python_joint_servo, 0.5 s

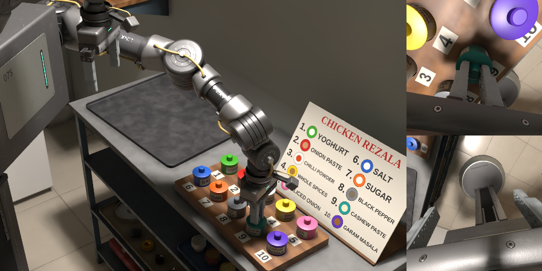R joints 146 1 -93 111 -60 50 -147, 315 24 498, 0 0 -100, 0 -100 0, 110. L joints 85 -3 -124 38 -63 23 120, 656 125 79, 0 0 -100, -32 -95 0, 16. Torso joints 827. Base. Camera 847 -1033 1110, -23 80 -56, 96 28 0
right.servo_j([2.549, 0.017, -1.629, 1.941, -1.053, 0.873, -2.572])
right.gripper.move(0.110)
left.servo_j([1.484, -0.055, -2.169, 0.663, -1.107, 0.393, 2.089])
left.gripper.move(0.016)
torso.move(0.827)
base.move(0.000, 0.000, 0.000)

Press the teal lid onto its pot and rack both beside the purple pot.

left.servo_j([1.496, -0.044, -2.154, 0.692, -1.116, 0.380, 2.096])
left.gripper.move(0.034)
